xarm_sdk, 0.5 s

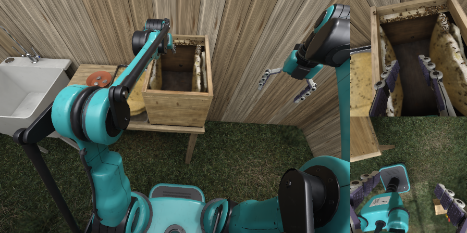R 454 -351 424, 0 0 -100, -42 -91 0, 116. L 771 93 373, 64 -9 -76, -2 -100 9, 47. Camera 45 4 862, 54 4 -84, 7 -100 0
right.set_servo_cartesian([453.8, -350.6, 424.4, -180.0, 0.3, -25.0])
right.set_gripper_position(850)
left.set_servo_cartesian([770.6, 93.0, 373.3, 173.0, -39.8, 3.3])
left.set_gripper_position(341)

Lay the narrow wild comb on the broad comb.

right.set_servo_cartesian([453.9, -351.1, 424.3, -179.9, 0.3, -25.0])
left.set_servo_cartesian([787.3, -32.3, 358.1, 165.6, -39.6, 6.7])
